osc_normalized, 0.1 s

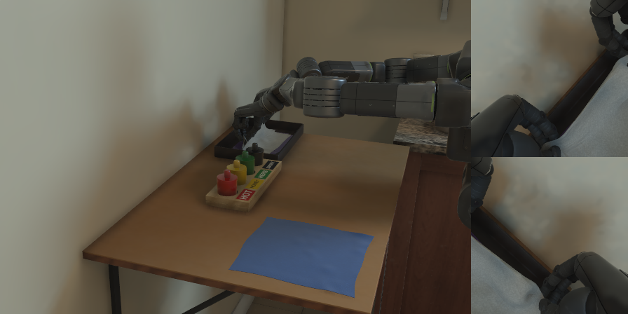R 665 -208 953, 20 2 -98, 96 20 20, 0, tips 17 45 122, 23 60 125, 6 58 125, -10 43 56, -22 42 51. L 654 -29 952, 21 1 -98, -96 20 -21, 0, tips 16 -40 123, 23 -54 125, 6 -53 124, -10 -43 56, -22 -41 51. Base. Camera 23 1507 1531, 37 -86 -36, -92 -40 1

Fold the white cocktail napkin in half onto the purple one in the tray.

[0.000, -0.009, 0.002, 0.000, 0.000, 0.000, 1.00, -0.001, -0.010, 0.010, 0.000, 0.000, 0.000, 0.000, 0.000, 0.000, 0.000, 0.000, 0.000, 0.000, 0.000, 0.000, 0.000, 0.000, 0.000, 0.000, 0.000, 0.000, 1.00, 0.000, 0.000, 0.000, 0.000, 0.000, 0.000, 0.000, 0.000, 0.000, 0.000, 0.000, 0.000, 0.000, 0.000, 0.000, 0.000, 0.000, 0.000]
